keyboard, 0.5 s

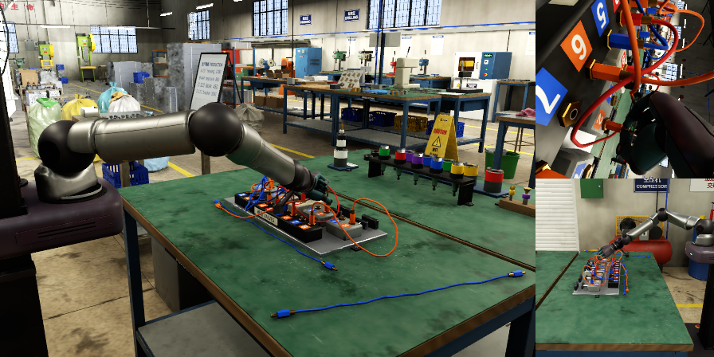R 187 428 1251, 80 56 21, -25 0 97, 0, tips 18 40 106, 18 57 109, 6 45 63, -10 43 56, -22 42 51. Base. Camera 510, 0 27 96, 100 0 0

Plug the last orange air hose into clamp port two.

> r9 w4 z13 thumb -3 -37 20 index -8 37 19 middle 0 -2 8 ring 0 -2 8 little 0 -2 7
